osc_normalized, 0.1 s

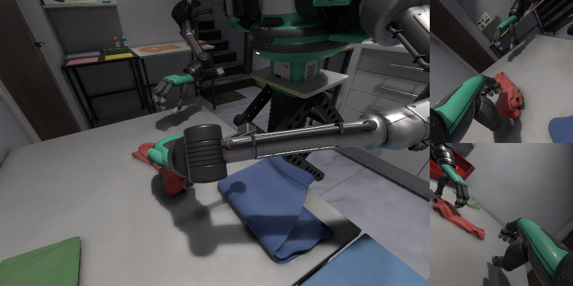R 422 -89 226, 53 22 -82, 76 31 58, 41, tips 14 19 124, 21 74 125, 4 74 125, -13 75 122, -27 77 110. L 480 171 181, 5 -30 -95, -15 94 -30, 68, tips 15 -5 124, 21 -88 125, 4 -88 125, -13 -89 121, -28 -91 109. Base. Camera 540 515 487, -34 -75 -57, -89 45 -5

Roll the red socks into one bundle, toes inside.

[0.000, 0.000, 0.000, 0.000, 0.000, 0.000, 0.15, 0.000, 0.000, 0.000, 0.000, 0.000, 0.000, 0.000, 0.000, 0.000, 0.000, 0.000, 0.000, 0.000, 0.000, 0.000, 0.003, -0.008, 0.000, 0.020, 0.005, 0.000, -0.64, 0.000, 0.009, 0.000, 0.000, -0.009, 0.000, 0.000, -0.009, 0.000, 0.000, -0.008, 0.000, 0.000, -0.009, -0.003, 0.000, 0.000, 0.000]
